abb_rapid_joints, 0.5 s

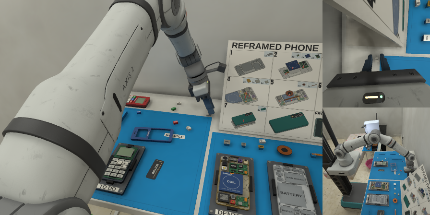R joints 2 63 68 -29 49 100, 750 -102 30, 6 -37 -93, -99 -13 -1, 23. Torso joints 537. Camera 0 -168 518, 80 27 -54, 29 -96 -6
MoveAbsJ [1.7,63.1,68.0,-29.2,48.6,100.4], vmax, fine, tool0;
g_MoveTo 22.5;
Set_torso [536.6];

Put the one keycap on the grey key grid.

MoveAbsJ [1.2,64.1,67.9,-29.6,48.0,101.4], vmax, fine, tool0;
